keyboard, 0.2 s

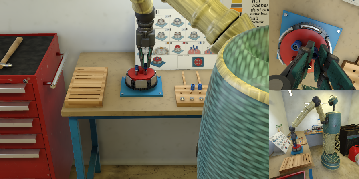R 29 772 1476, -1 100 -1, 100 1 -2, 12. Base. Camera 895, -1 53 85, 100 3 0

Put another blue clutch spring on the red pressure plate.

> a1 f5 x12
